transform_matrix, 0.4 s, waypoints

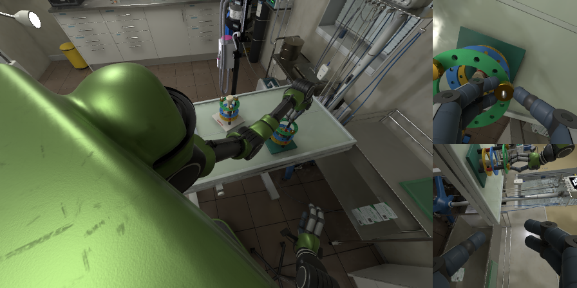R 408 -72 197, 90 40 -17, 16 7 99, 49, tips 0 -34 145, 12 33 146, -12 33 146. L 774 261 167, 0 0 -100, 99 -15 0, 17, tips 0 18 145, 12 -15 146, -12 -16 146. Base. Head 52 57. Camera 77 56 812, 34 43 -84, 79 -62 0
right matrix: -0.410 0.157 0.899 0.408 0.912 0.065 0.405 -0.072 0.005 0.985 -0.170 0.197; gripper: 0.049; thumb: 0.000 -0.034 0.145; index: 0.012 0.033 0.146; middle: -0.012 0.033 0.146
left matrix: 0.147 0.989 0.000 0.774 0.989 -0.147 -0.001 0.261 -0.001 0.000 -1.000 0.167; gripper: 0.017; thumb: 0.000 0.018 0.145; index: 0.012 -0.015 0.146; middle: -0.012 -0.016 0.146
base: 0.000 0.000 0.000
head: 0.907 0.987

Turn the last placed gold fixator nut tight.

right matrix: -0.410 0.157 0.899 0.408 0.912 0.066 0.404 -0.072 0.005 0.985 -0.170 0.197
left matrix: 0.716 0.698 -0.005 0.774 0.698 -0.716 0.005 0.260 0.000 -0.007 -1.000 0.167; gripper: 0.001; thumb: 0.000 0.003 0.139; index: 0.012 -0.004 0.142; middle: -0.012 -0.006 0.143
